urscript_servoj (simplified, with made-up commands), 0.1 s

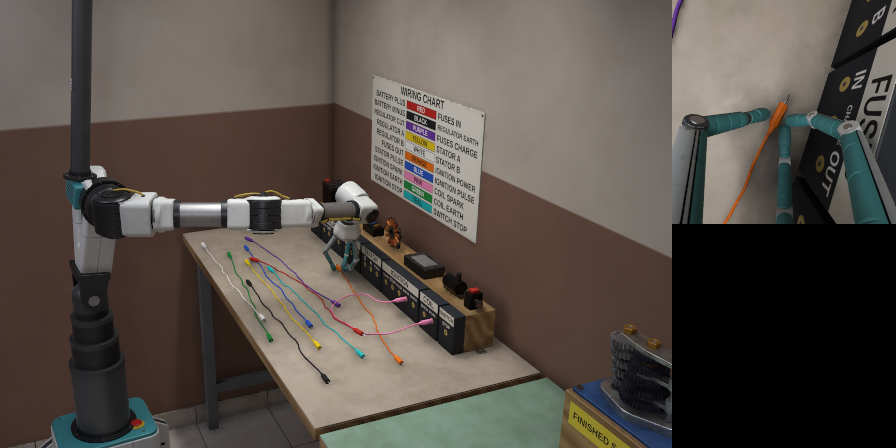R joints 97 29 -106 45 -59 69 -156, 772 -141 13, 9 35 -93, 97 -25 0, 15, tips 0 -26 200, 7 4 200, -5 4 199. Torso joints 263. Base. Camera -322 -2151 997, 44 83 -34, 88 -47 0
servoj([1.6948, 0.5052, -1.8507, 0.7871, -1.0281, 1.2079, -2.7243])
rq_move(233)
set_thumb([0.000, -0.026, 0.200])
set_index([0.007, 0.004, 0.200])
set_middle([-0.005, 0.004, 0.199])
set_torso([0.263])
set_base([0.000, 0.000, 0.0000])

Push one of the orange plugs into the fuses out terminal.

servoj([1.6899, 0.5007, -1.8512, 0.7816, -1.0274, 1.2087, -2.7264])
rq_move(225)
set_thumb([0.000, -0.027, 0.200])
set_index([0.008, 0.004, 0.200])
set_middle([-0.014, 0.005, 0.202])
set_base([0.000, 0.000, -0.0001])
